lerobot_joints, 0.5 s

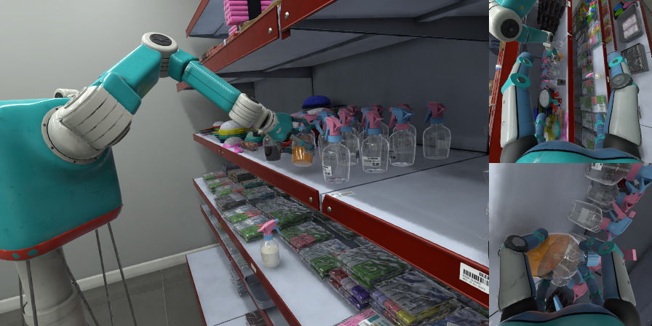R joints 125 11 143 121 -22 -47 -91, 496 -549 469, 73 -49 -48, 12 -60 79, 62, tips 0 -51 123, 26 0 122, 0 25 122, -50 0 123. L joints 48 23 0 126 -87 91 -122, 349 68 594, 3 -93 -36, -90 14 -42, 126, tips 0 73 123, 73 0 123, 0 -73 123, -73 0 123. Torso joints 628. Camera -343 -773 599, 87 44 -22, 43 -90 -11
{"right_j1.pos": 124.7, "right_j2.pos": 11.5, "right_j3.pos": 142.8, "right_j4.pos": 120.8, "right_j5.pos": -22.2, "right_j6.pos": -46.6, "right_j7.pos": -90.9, "right_grip.pos": 49, "right_thumb_x.pos": 0.0, "right_thumb_y.pos": -50.6, "right_thumb_z.pos": 122.9, "right_index_x.pos": 25.9, "right_index_y.pos": 0.0, "right_index_z.pos": 122.4, "right_middle_x.pos": 0.0, "right_middle_y.pos": 25.0, "right_middle_z.pos": 122.5, "right_ring_x.pos": -50.4, "right_ring_y.pos": 0.0, "right_ring_z.pos": 123.1, "left_j1.pos": 48.5, "left_j2.pos": 22.9, "left_j3.pos": 0.1, "left_j4.pos": 126.5, "left_j5.pos": -87.2, "left_j6.pos": 90.7, "left_j7.pos": -121.6, "left_grip.pos": 100, "left_thumb_x.pos": 0.0, "left_thumb_y.pos": 72.7, "left_thumb_z.pos": 123.1, "left_index_x.pos": 72.8, "left_index_y.pos": 0.0, "left_index_z.pos": 123.1, "left_middle_x.pos": 0.0, "left_middle_y.pos": -72.8, "left_middle_z.pos": 123.1, "left_ring_x.pos": -72.8, "left_ring_y.pos": 0.0, "left_ring_z.pos": 123.1, "t1.pos": 628.5}

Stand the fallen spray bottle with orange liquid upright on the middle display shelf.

{"right_j1.pos": 115.3, "right_j2.pos": 7.1, "right_j3.pos": 143.6, "right_j4.pos": 123.8, "right_j5.pos": 4.8, "right_j6.pos": -61.1, "right_j7.pos": -88.1, "right_grip.pos": 38, "right_thumb_x.pos": -1.0, "right_thumb_y.pos": -37.1, "right_thumb_z.pos": 122.4, "right_index_x.pos": 18.9, "right_index_y.pos": 5.0, "right_index_z.pos": 120.4, "right_middle_x.pos": -7.0, "right_middle_y.pos": 5.0, "right_middle_z.pos": 113.4, "right_ring_x.pos": -27.9, "right_ring_y.pos": 5.0, "right_ring_z.pos": 120.1, "left_j1.pos": 48.6, "left_j2.pos": 22.9, "left_j3.pos": 0.2, "left_j4.pos": 126.4, "left_j5.pos": -87.1, "left_j6.pos": 90.7, "left_j7.pos": -121.6, "left_grip.pos": 100, "left_thumb_x.pos": 0.0, "left_thumb_y.pos": 72.7, "left_thumb_z.pos": 123.1, "left_index_x.pos": 72.8, "left_index_y.pos": 0.0, "left_index_z.pos": 123.1, "left_middle_x.pos": 0.0, "left_middle_y.pos": -72.8, "left_middle_z.pos": 123.1, "left_ring_x.pos": -72.8, "left_ring_y.pos": 0.0, "left_ring_z.pos": 123.1, "t1.pos": 627.9}
